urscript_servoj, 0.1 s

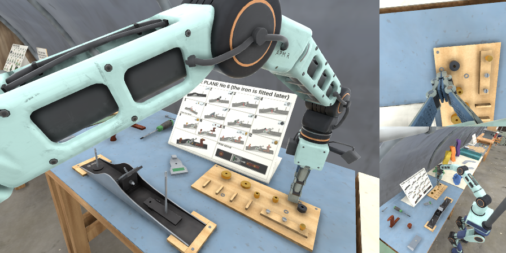R joints 25 61 7 56 -6 64 -119, 643 -240 27, 0 1 -100, -98 -18 0, 0. Torso joints 310. Base. Camera 99 -257 423, 74 53 -41, 60 -80 4
servoj([0.4344, 1.0611, 0.1207, 0.9735, -0.1032, 1.1150, -2.0808])
rq_move(255)
set_torso([0.310])
set_base([0.000, 0.000, 0.0000])

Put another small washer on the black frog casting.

servoj([0.4367, 1.0700, 0.1197, 0.9586, -0.1050, 1.1179, -2.0837])
set_base([0.000, 0.000, -0.0002])
